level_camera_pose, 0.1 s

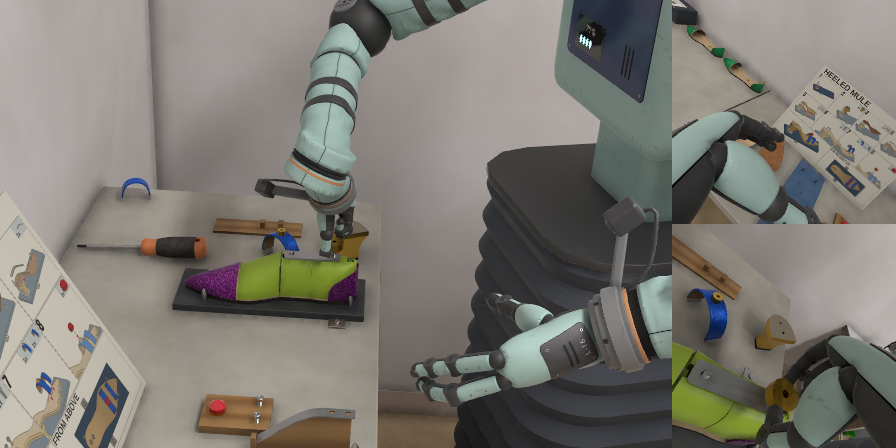R 29 681 1194, 0 100 0, 39 0 92, 13, tips 14 21 91, 14 56 92, 5 37 53. L 125 457 661, -58 36 73, 67 -31 68, 81, tips 13 10 103, 18 -89 104, 3 -89 105. Base. Camera 769, 2 47 88, 100 -5 0
R507670549500600500539500592013t500500500i500500500m500500500 L531614415442536573567469568081t500500500i500500500m500500500 B500500500

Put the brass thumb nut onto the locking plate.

R507672549500600500539500592000t500505498i501492497 L531614415442536573567470568081
